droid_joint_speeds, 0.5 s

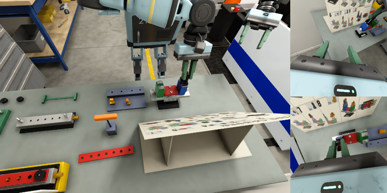R joints 134 4 -101 87 -86 79 81, 520 45 182, 31 0 -95, 1 -100 1, 15. L joints 69 110 -40 137 -74 34 -2, 409 338 227, 64 -43 -63, -56 -83 -1, 60. Torso joints 440. Base. Camera 858 -165 566, -56 9 -82, 12 99 2

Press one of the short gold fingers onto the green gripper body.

[0.01, 0.00, 0.00, 0.00, 0.00, 0.00, 0.00, 0.75, 0.00, 0.00, 0.00, 0.00, 0.00, 0.00, 0.00, 0.45, 0.000, 0.000, 0.000, 0.000]
